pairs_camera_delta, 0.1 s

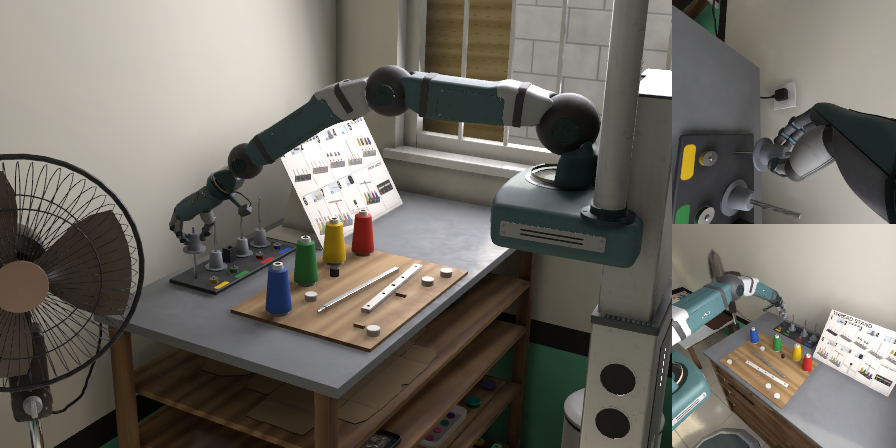R -317 28 2074, -9 69 71, -98 5 -18, 20, tips 15 29 124, 24 63 125, 6 64 125. Base. Camera 846, 0 -94 -34

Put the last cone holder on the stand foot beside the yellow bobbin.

position x=+0 y=+42 z=+15 rotation rx=+0.1 ry=-0.1 rz=+0.1 grip=-15 thumb thumb_x=+0 thumb_y=+11 thumb_z=-3 index index_x=-1 index_y=-3 index_z=-1 middle middle_x=+0 middle_y=-7 middle_z=-3 | base forward=+0 left=+0 turn_left=+0.0
